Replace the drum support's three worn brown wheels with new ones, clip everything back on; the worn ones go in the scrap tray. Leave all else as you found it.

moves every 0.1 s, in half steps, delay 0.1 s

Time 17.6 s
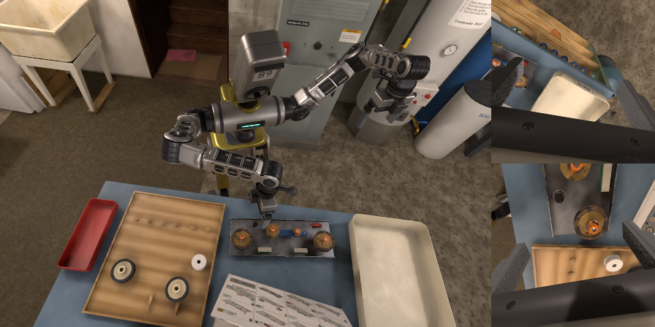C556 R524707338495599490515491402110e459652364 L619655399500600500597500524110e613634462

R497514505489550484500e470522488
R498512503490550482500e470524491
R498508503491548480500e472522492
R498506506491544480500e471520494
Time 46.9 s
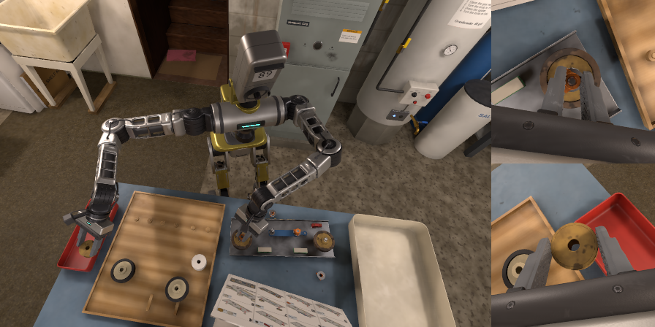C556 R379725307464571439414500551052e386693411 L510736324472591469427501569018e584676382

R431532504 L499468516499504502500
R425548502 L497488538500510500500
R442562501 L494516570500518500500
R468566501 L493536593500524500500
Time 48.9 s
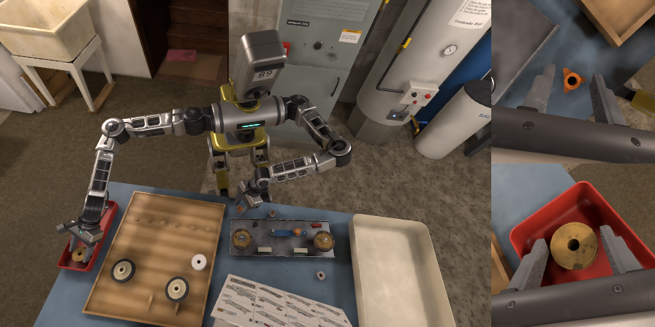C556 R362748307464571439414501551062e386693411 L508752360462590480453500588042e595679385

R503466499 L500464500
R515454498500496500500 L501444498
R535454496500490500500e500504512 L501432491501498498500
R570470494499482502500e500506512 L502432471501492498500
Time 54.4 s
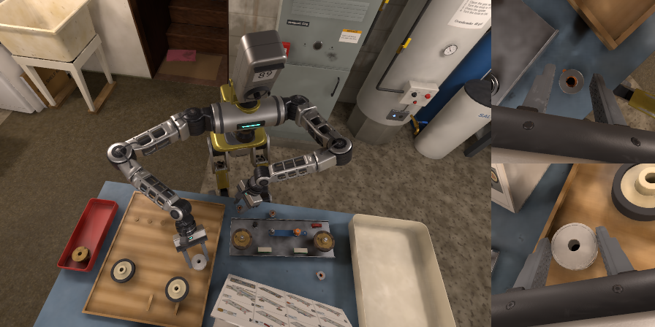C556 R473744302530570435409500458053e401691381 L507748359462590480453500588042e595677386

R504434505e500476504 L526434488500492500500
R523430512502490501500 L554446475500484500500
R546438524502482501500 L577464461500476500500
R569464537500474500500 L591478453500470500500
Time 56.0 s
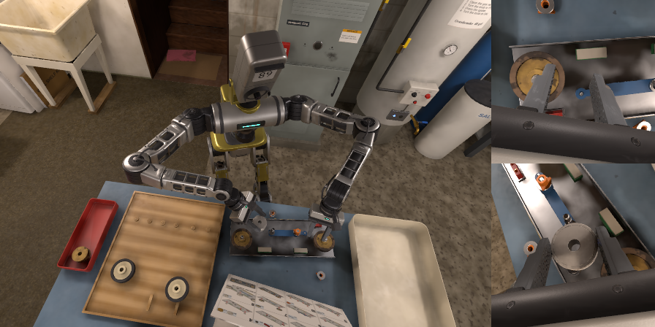C556 R530727336566571476466500406053e422682363 L582729323489591459404500526042e623673408

R503500502 L601490453500468500500
L598490453498468499500e490500486
L598490453498468499500e483502478
L597490455498470499500e479508470
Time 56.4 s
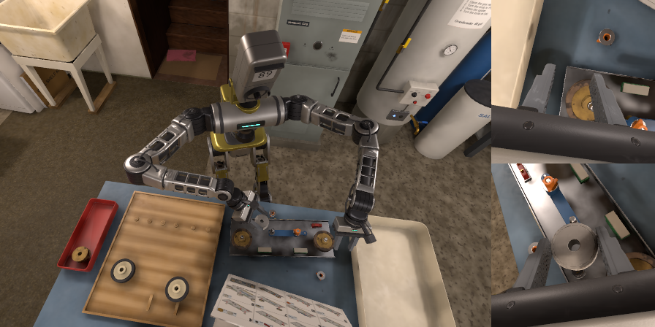C556 R531727336567571477467500405053e423682362 L604727312499591458400499502042e622674406

L591494458501472498500e469508466
R500500500 L568494467501478498500e470510472
L542494479498486499500e481508478
L521498489498494499500
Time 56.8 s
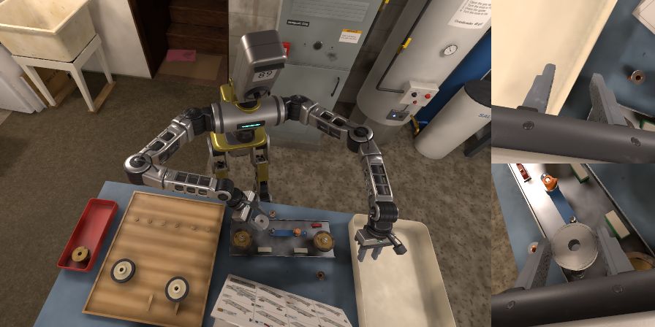C556 R531727336567571477467500405053e423682362 L622725304507591459401499483042e616676400

hold
hold
hold
R515500495 L500498500
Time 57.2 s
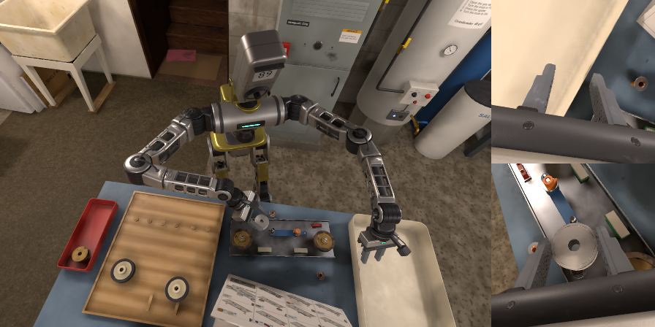C556 R531727336567571477467500405053e423682362 L623725303507591458402500482042e615677398

R534502488
R551506483
R559508481
R541516488497500501500
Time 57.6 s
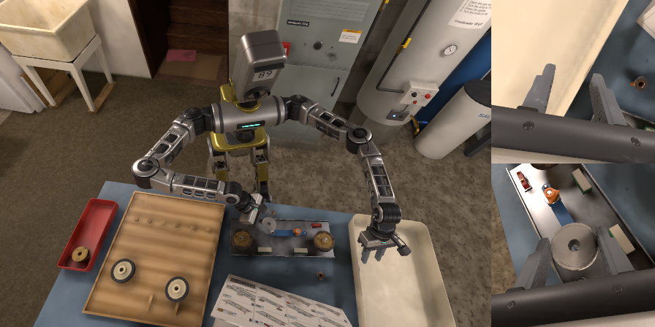C556 R539728334567571477467501405053e430682359 L623725303508591458402500482042e615677398

R515528495
R500540500
R500544500e504516498
R500540500
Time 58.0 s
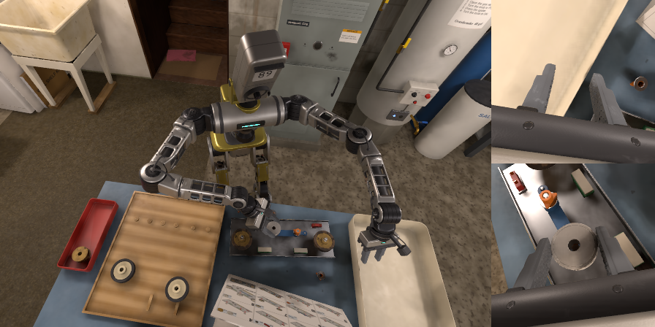C556 R543735332567571477467500405053e436685356 L623725303508591458402500482042e615677398

R500530500
R498518499
hold
hold
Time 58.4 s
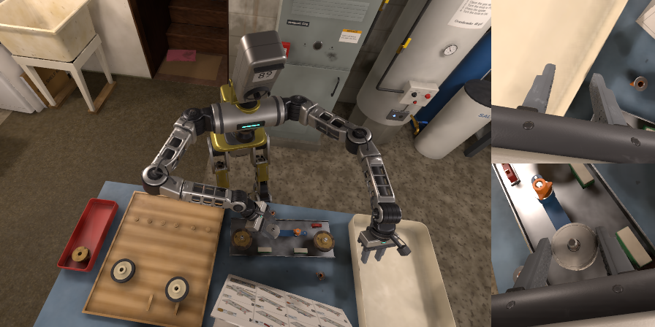C556 R543740332567570477468500405053e436688356 L623725303508591458402500482042e615677398

R500502500500500500511
hold
hold
hold
R500496500
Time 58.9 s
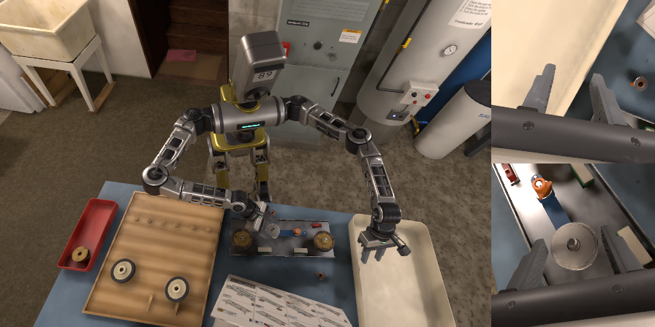C556 R543741332567570477468500405064e436688356 L623725303508591458402500482042e615677398

R500484500
R500470500
R511458498
R528456497
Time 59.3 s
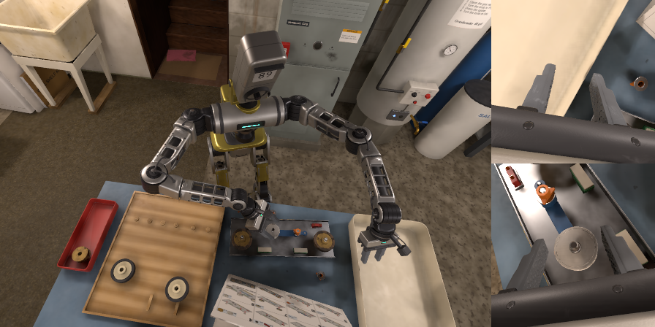C556 R543736332567570477467500405064e436687356 L623725303508591458402500482042e615677398

R559470490
R587488486500498500500e584492482
R600498485e601494486
R601500483
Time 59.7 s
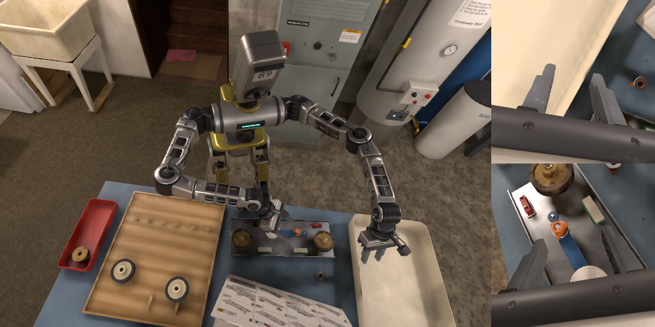C556 R558730330567570477468500405064e448684354 L623725303508591458402500482042e615677398

R601498483500500500500
R601498483
R601498483
R593502483498498499500
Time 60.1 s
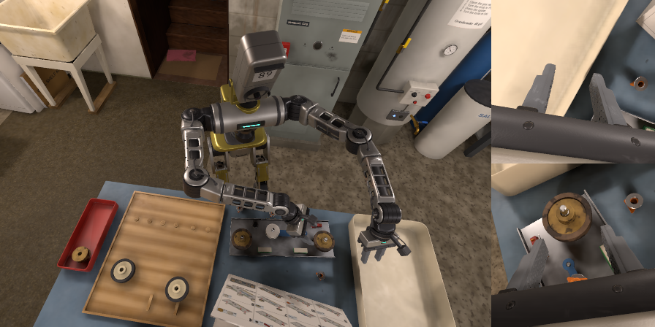C556 R580730326567571478469500405064e470685353 L623725303508591458402500482042e615677398

R566518490
R535536494
R513540494
R504534498
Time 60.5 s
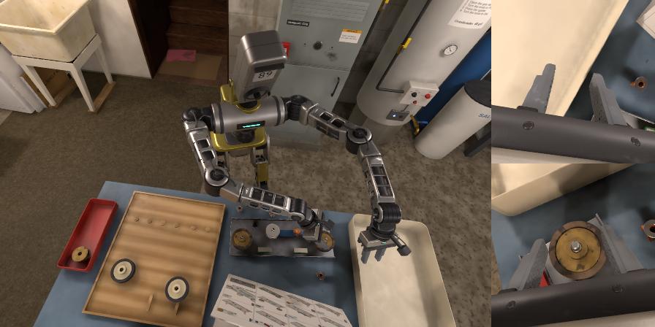C556 R593735324567571479470500405064e487690358 L623725303508591458402500482042e615677398

R500518500
R500506500
hold
hold
